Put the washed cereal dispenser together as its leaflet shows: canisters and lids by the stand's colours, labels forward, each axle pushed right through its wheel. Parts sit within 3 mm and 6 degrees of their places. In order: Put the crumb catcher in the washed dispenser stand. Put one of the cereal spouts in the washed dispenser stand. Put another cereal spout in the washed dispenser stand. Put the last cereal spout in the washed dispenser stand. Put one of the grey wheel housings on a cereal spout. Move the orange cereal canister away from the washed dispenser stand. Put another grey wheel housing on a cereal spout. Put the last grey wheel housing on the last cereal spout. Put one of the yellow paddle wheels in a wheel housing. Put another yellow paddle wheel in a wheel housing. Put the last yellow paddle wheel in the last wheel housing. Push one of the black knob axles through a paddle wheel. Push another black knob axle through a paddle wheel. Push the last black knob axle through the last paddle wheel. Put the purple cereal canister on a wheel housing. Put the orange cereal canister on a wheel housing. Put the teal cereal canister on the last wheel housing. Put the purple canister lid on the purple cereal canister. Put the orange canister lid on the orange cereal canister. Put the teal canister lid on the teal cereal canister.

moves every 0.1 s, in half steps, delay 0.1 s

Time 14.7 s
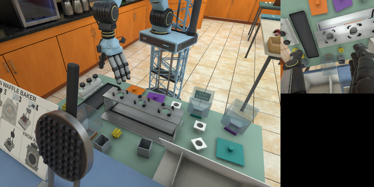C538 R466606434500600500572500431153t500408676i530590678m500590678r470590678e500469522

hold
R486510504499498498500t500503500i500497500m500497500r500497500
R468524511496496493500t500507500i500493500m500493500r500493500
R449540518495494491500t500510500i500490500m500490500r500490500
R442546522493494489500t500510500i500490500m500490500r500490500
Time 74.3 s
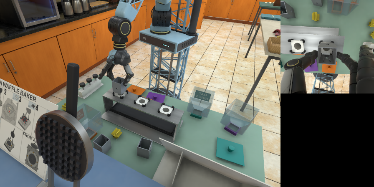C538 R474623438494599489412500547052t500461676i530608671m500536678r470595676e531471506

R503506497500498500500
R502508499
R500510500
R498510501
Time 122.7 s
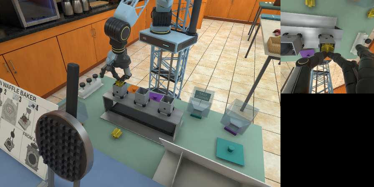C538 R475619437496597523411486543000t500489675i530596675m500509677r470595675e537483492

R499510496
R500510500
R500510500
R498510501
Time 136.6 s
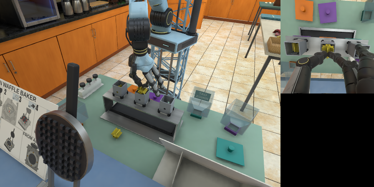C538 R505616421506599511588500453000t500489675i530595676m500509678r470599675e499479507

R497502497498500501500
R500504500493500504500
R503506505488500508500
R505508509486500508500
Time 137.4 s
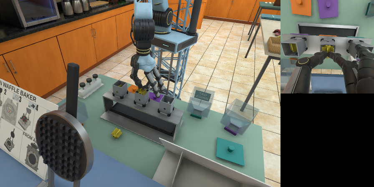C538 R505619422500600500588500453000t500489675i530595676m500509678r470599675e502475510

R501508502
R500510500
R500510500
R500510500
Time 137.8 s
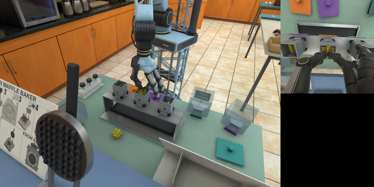C538 R505621422499600499588500453000t500489675i530595676m500509678r470599675e503475509

R501510502
R501510502
R500508500
hold
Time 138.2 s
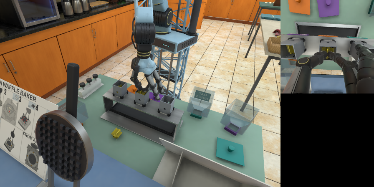C538 R506623422499600499588500453000t500489675i530595676m500509678r470599675e503476509

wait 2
Rt500507497m500490496
Rt500502499m500496499
Rt500499500m500501500
R500498500
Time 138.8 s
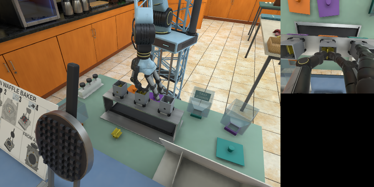C538 R505624422499600499588500453000t500488675i530595676m500510678r470599675e503476508

Rt500499500
R500496500t500499500m500501500
R500482500t500497500m500502500
R500466500t500499499m500501499
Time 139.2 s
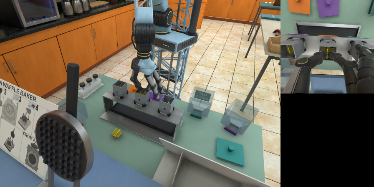C538 R505623422499600499588500453002t500486676i530595676m500512678r470599675e503476509

R498458501502500499500t500496500i500510495m500504500r500508495
R499460502t500493500i500517491m500507500r500514491
R500476500t500492500i500519489m500507500r500515490
R500490500501500498500i500515490m500505500r500516489
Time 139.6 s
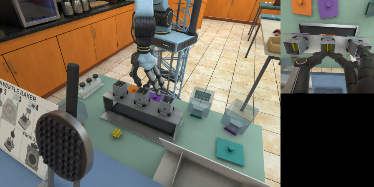C538 R505615422499600499588500453012t500482676i530607670m500517678r470608669e504473512

Rt500497500i500511492r500513490
Ri500509492
Ri500507494r500504497
Ri500505496r500505496
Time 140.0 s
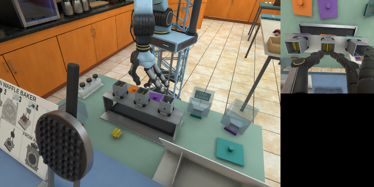C538 R505615422501600500588499453019t500478676i530620661m500520678r470621660e503473512

R496500499t500501500m500499500r500503497
R477500492495500491500t500504500m500496500
R451504480488500478500
R416522465483500467500t500501500i500502498m500499500e411538507
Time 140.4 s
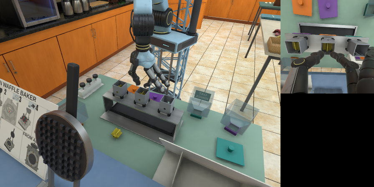C538 R504615421502600499588497453017t500479676i530623659m500519678r470622659e501474513

R396542451479500460500t500504499i500500499m500494498r500502498e406558490
R393562442479500460500t500502500i500502498m500499500r500504496e407576471
R396574443480502464500t500503499i500502498m500496499r500503497e412590459
R403586447483502469500t500499501i500505496m500501501r500505496e428598449
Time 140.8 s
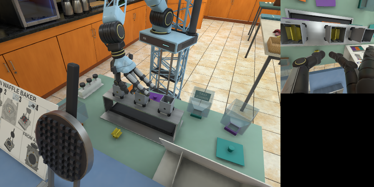C538 R484624410530594486583467456009t500482675i530620661m500515677r470620661e479489508

R412596449485502477500t500501500i500504497m500498500r500504496e443604441
R423606452488500485500t500504499i500500499m500494498r500502499e446610444
R435608459491500490500t500500501i500501499m500501501r500505496e446612454
R461598469t500499501i500503497m500503501r500504496e460596465
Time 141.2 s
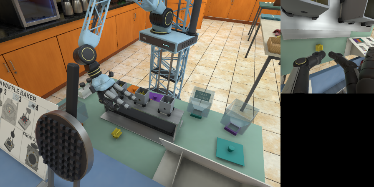C538 R467643400544587478577451459004t500484675i530621661m500511676r470621660e468512497

R485580475t500498501i500505496
R502548485i500505496
R504524493i500503497
R504508499i500501499
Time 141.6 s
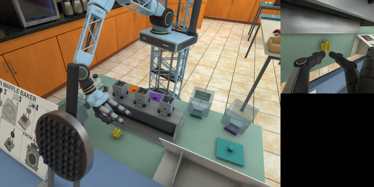C538 R464657396545586477576450459009t500483676i530624658m500515678r470624657e465521493

R504506499i500501498
R503504497i500503497
R502504499
R502502499i500503497
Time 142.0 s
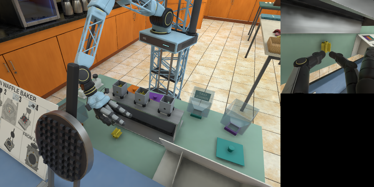C538 R465658395544587477576450459010t500483676i530622660m500515678r470625657e465522493

Ri500504496
R500502500
R500502500
hold
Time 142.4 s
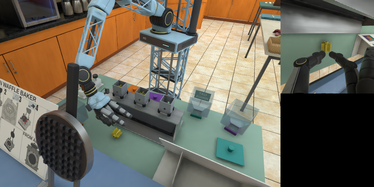C538 R465659395544587477576450459010t500483676i530622660m500515678r470625657e465523492

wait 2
R502512499
R503524497
R509532495
R513532494
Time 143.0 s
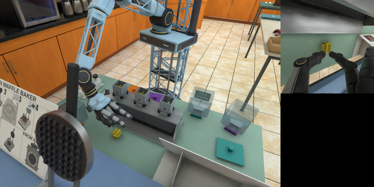C538 R465662395544587477576450459010t500483676i530622660m500515678r470625657e465526491

R515528494
R512524492
R507514496
hold
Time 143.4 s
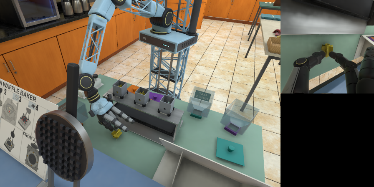C538 R468667394544587477576450459010t500483676i530622660m500515678r470625657e465529489

hold
hold
R500500500t500502500i500503497m500499500
Rt500505500m500495500
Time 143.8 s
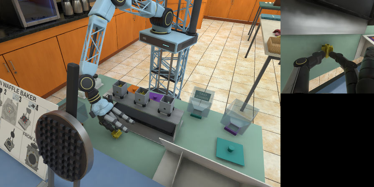C538 R468668393544587477576450459010t500483676i530622660m500515678r470625657e465529489

hold
Rt500505500m500495500
Rt500505500m500495500
Rt500501499m500498499
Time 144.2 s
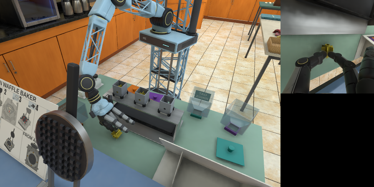C538 R468668393544587477576450459000t500488676i530621661m500511678r470625657e465529489

Rt500504497i500502498m500492496r500496504
Rt500507496i500498502m500487494r500493506
Rt500509496i500494505m500487494r500493506
Ri500493506r500492506
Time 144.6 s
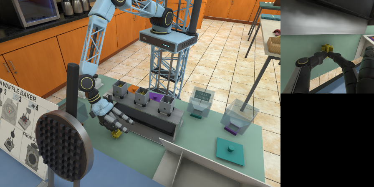C538 R468668393544587477576450459000t500488675i530618663m500509677r470619662e465529489

Ri500492506r500492506
Ri500494504r500492506
Ri500495503r500492505
Ri500496503r500492505
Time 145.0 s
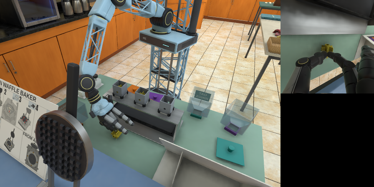C538 R468668393544587477576450459000t500488675i530610669m500509677r470611668e465529489

Ri500495503r500492505
R500496500i500495503r500492505
R506472498i500499501r500493504
R514444498i500498501r500496502
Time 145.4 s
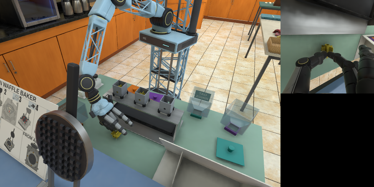C538 R468666393544587477576450459000t500488675i530604672m500509677r470601674e465528490

R541416497501500502500
R566402499505500505500i500500499r500498500e561410504
R585394500508500508500i500499500r500498501e585400500
R590394503511498510500i500497501r500497501e598402501
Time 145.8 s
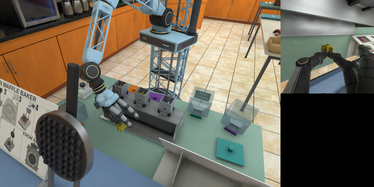C538 R480647393541588479578453458000t500488675i530603672m500509677r470597675e476510491

R591396507514498513500i500494503r500497501
R591394508518498514500
R594394512519496516500i500495502
R594398518521496517500
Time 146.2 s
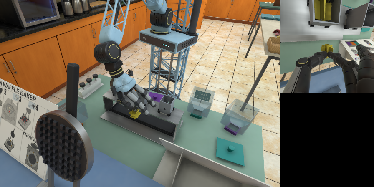C538 R498626395533594488582465455000t500488675i530597675m500509677r470594676e498492493

R597406523522496519500
R604414526524496520500
R613434527522496519500
R616458529519498516500
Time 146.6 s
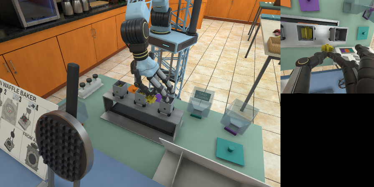C538 R516610400522598501586481453000t500488675i530595676m500509677r470594676e514483496

R599490523e566486501
R572514514
R536522505
R513518503
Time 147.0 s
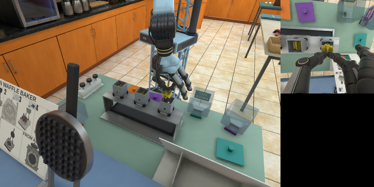C538 R534609404517598507587489453000t500488675i530595676m500509677r470594676e528479497

R502514501
R500512500
R498510501
R498506501
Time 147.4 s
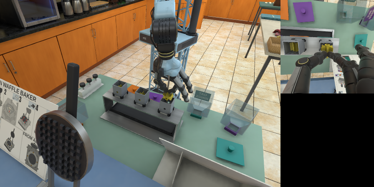C538 R535612404517598507587489453000t500488675i530595676m500509677r470594676e528480495

R500504500
R500504500
hold
hold
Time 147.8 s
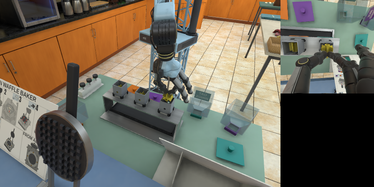C538 R535613404517598507587488453000t500488675i530595676m500509677r470594676e528480495

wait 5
R500502500
R502506501
R502510501498500501500
R502512501
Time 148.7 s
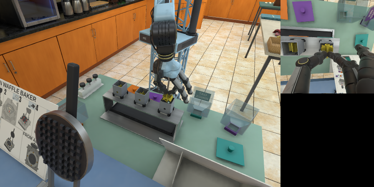C538 R535614404517598507587488453000t500488675i530595676m500509677r470594676e528481495

R501510502
R498508501
R498504499
R497502497
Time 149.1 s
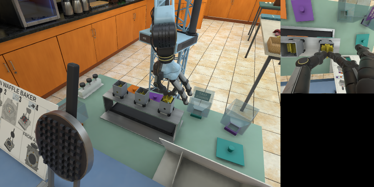C538 R535616404517598506587488453000t500488675i530595676m500509677r470594676e528481494

R499502496498502501500
R500506500493502504500
R502506506489500505500
R504508507486500508500
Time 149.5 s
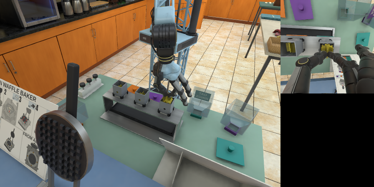C538 R535617404515599502587488453000t500488675i530595676m500509677r470594676e529480495

R502508508486500508500
R504510507489500505500
R502508506493500504500
R501510504
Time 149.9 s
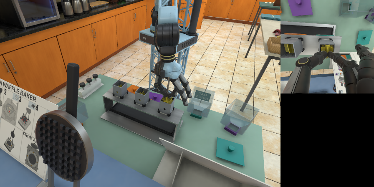C538 R536619405511599494588488453000t500488675i530595676m500509677r470594676e531477498

R502510501
R500510500
R498510501
R501510502
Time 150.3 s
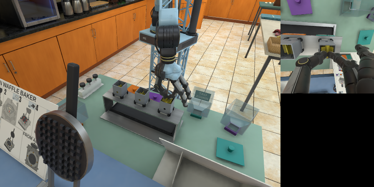C538 R536621405510599494588488454000t500488675i530595676m500509677r470594676e531478498

R500508500
R500508500
R498508501
R501506502
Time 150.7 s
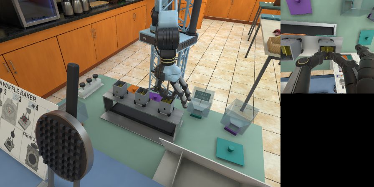C538 R536623405510599494588488454000t500488675i530595676m500509677r470594676e531479496

hold
R500500500
hold
Rt500507497i500499500m500490495
Rt500503499i500499500m500496498
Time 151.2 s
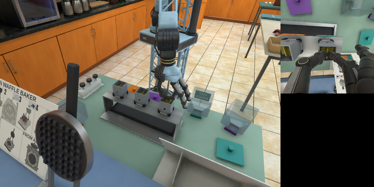C538 R536624405510599494588488454000t500488675i530595676m500509677r470594676e531479496

R500498500t500499500i500501500m500501500
Ri500501500
Rt500499500
Rt500499500m500501500
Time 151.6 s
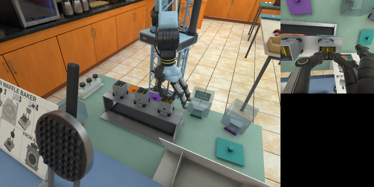C538 R536624405510599494588488454000t500487675i530596676m500511678r470594676e531479496

R500498500t500497500m500502500
R500484500501500502500
R500468500503500503500t500499500m500500499
R501456502505500509500t500496500i500507497m500503500r500507497
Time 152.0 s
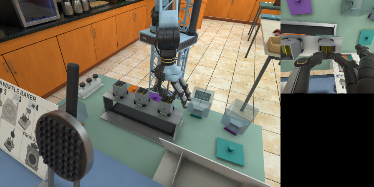C538 R536621405509599495588490453004t500485675i530596676m500512678r470594676e532478498

R500458500508500512500t500493500i500517491m500507500r500516491
R502472499i500517490m500508501r500517491
Ri500516490r500516490
Rt500497500i500513490r500514490
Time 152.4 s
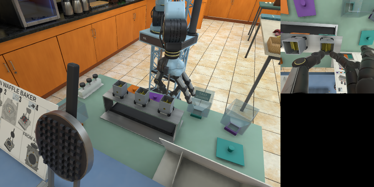C538 R536615405504600498588496453017t500479675i530613666m500519678r470612667e535476499

Ri500511491r500512491
Rr500509493
hold
hold
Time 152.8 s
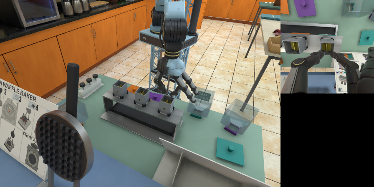C538 R536615405504600498588496453020t500477676i530624658m500520678r470625657e535476499

R501496502i500501499
R500488500e510488497
R500478500e510478497
R500468500e503468497
R501462502e500462500
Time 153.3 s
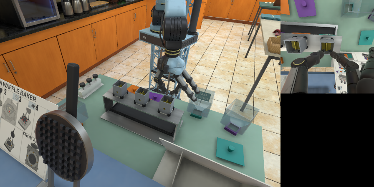C538 R536612405504600498588496453020t500477676i530624657m500520678r470625657e537474499

R500450500e501456502
R500446500e501454504
R500450500e499454502
R498452501e498454501
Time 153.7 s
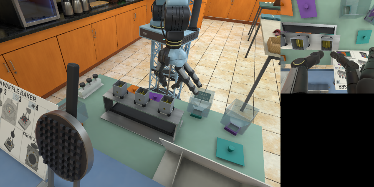C538 R536603405504600498588496453020t500477676i530625657m500520678r470625657e537465499

R500454500e500456500
R500458500e500458500
R501458502e500458500
R499458502e499458498
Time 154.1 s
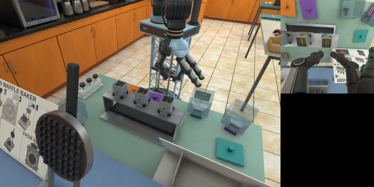C538 R536593405504600498588496453020t500477676i530625657m500520678r470625657e537454500

R498456501e500456500
R500458500e499458498
R500456500e500458500
R500456500e500458500
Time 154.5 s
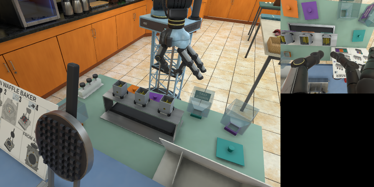C538 R536585405504600498588496453020t500477676i530625657m500520678r470625657e537447500

R500458500e500458500
R500460500e501458498
R500458500e499458498
R500454500e500456500
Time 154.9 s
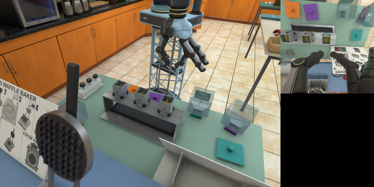C538 R536575405504600498588496453020t500477676i530625657m500520678r470625657e537436499

R499454502e500456500
R499454502e500456500
R500456500e500458500
R500458500e499460498
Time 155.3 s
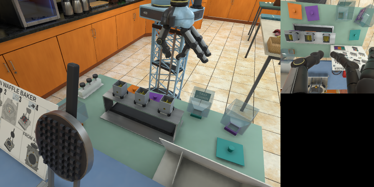C538 R536567405504600498588496453020t500477676i530625657m500520678r470625657e537429500

R500458500e499458498
R500456500e499456498
R500456500e501456498
R501458502e501456498
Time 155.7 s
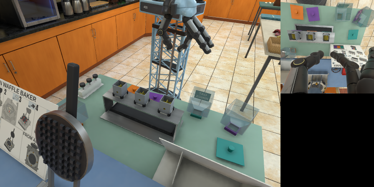C538 R536557405504600498588496453020t500477676i530625657m500520678r470625657e537418500

R501460502e499458498
R500466500e498462494
R498476501e500472494
R498488501e501484498
